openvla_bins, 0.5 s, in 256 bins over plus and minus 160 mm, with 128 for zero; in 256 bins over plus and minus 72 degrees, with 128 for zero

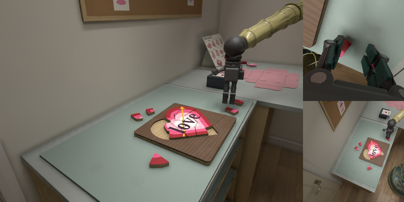R 360 -15 867, 6 92 38, 41 -37 83, 52. Camera 417, -4 -92 -40

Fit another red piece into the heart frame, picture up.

175 113 167 131 181 153 118
